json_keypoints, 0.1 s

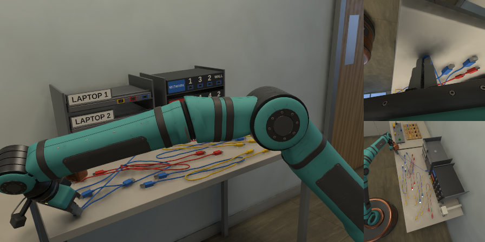R 437 785 19, 39 -45 -80, 76 65 0, 2. Camera -330 789 471, 88 -36 -30, -39 -92 -5
{"arm": {"points": [390.8, 839.0, 115.8, 428.6, 777.5, 19.2, 445.6, 792.0, 19.2]}}

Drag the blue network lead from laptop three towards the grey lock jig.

{"arm": {"points": [398.3, 824.7, 122.4, 430.1, 760.5, 24.3, 457.9, 785.0, 24.3]}}
